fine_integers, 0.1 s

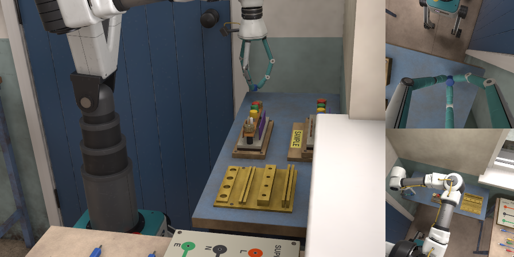R 454 144 58, 1 0 -100, 26 97 0, 15, tips 0 -13 199, 12 7 200, -13 7 200. Base. Camera 668 -1286 569, -25 88 -41, 97 25 -7
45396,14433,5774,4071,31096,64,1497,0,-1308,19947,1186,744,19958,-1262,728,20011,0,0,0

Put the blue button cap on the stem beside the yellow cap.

46156,7730,7790,4085,31122,-6,21,0,-706,19752,361,361,19686,-371,149,19721,-6,7,1
